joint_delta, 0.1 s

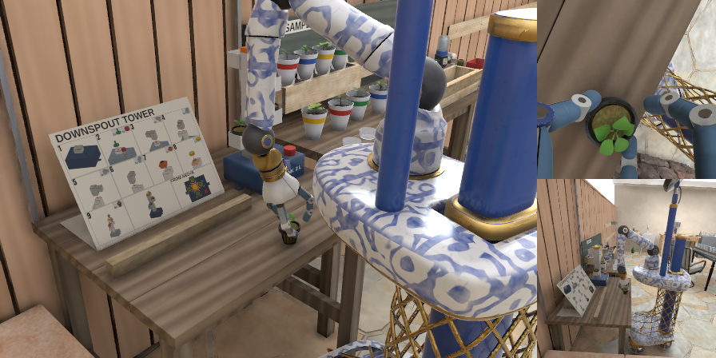R joints -31 54 15 128 -55 30 -99, 263 140 53, -9 -36 -93, -95 -26 19, 52, tips 0 -38 146, 25 14 144, -29 21 146. Torso joints 575. Base. Camera -640 733 710, 78 -44 -45, -49 -87 0

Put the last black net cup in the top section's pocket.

R505491505504505505495485t500505499i501501501m503492499
